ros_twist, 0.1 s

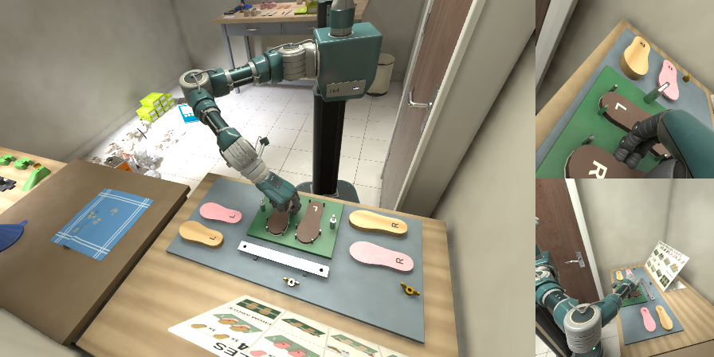R 490 -224 41, 1 1 -100, 41 91 1, 40, tips 14 15 124, 24 69 125, 6 70 125, -10 43 56, -22 42 51. Base. Camera 976 -195 647, -71 -10 -70, -2 99 -12

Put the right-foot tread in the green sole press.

twist: {linear: {x: 0.002, y: 0.000, z: -0.017}, angular: {x: 0.00, y: 0.00, z: 0.00}}
gripper: {position: 0.025}
thumb: {thumb_x: 0.000, thumb_y: 0.000, thumb_z: 0.000}
index: {index_x: 0.000, index_y: 0.000, index_z: 0.000}
middle: {middle_x: 0.000, middle_y: 0.000, middle_z: 0.000}
ring: {ring_x: 0.000, ring_y: 0.000, ring_z: 0.000}
little: {little_x: 0.000, little_y: 0.000, little_z: 0.000}
cmd_vel: {linear: {x: 0.000, y: 0.000}, angular: {z: 0.00}}
